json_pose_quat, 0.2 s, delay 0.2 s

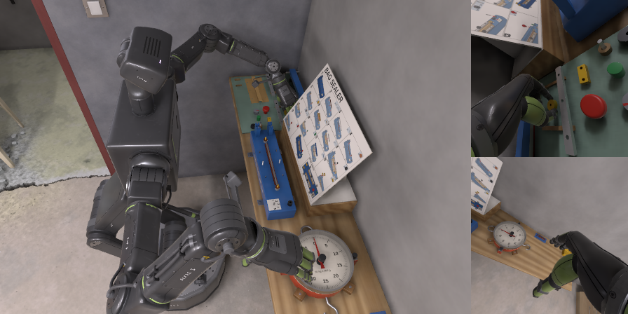R 342 -477 429, 0 0 -100, 100 0 0, 96, tips 15 -12 123, 21 106 124, 4 106 125, -13 107 122, -28 104 102. L 547 373 16, 23 11 -97, -42 91 0, 8, tips 15 -31 124, 17 -64 125, 6 -44 68, -9 -40 61, -21 -39 55. Base. Camera 233 -730 1095, 5 62 -79, 100 -5 3
{"right": {"position": [0.342, -0.477, 0.429], "rotation": [0.000, 0.706, 0.708, -0.001], "gripper": 0.096, "thumb": [0.015, -0.012, 0.123], "index": [0.021, 0.106, 0.124], "middle": [0.004, 0.106, 0.125], "ring": [-0.013, 0.107, 0.122], "little": [-0.028, 0.104, 0.102]}, "left": {"position": [0.547, 0.373, 0.016], "rotation": [0.124, -0.216, 0.968, 0.027], "gripper": 0.008, "thumb": [0.015, -0.031, 0.124], "index": [0.017, -0.064, 0.125], "middle": [0.006, -0.044, 0.068], "ring": [-0.009, -0.040, 0.061], "little": [-0.021, -0.039, 0.055]}, "base": [0.000, 0.000, 0.000]}

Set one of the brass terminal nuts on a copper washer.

{"right": {"position": [0.343, -0.477, 0.429]}, "left": {"position": [0.545, 0.371, 0.032], "rotation": [0.124, -0.222, 0.967, 0.028], "gripper": 0.000, "thumb": [0.017, -0.046, 0.119], "index": [0.018, -0.049, 0.120], "middle": [0.006, -0.044, 0.064], "ring": [-0.010, -0.041, 0.057], "little": [-0.021, -0.040, 0.053]}}
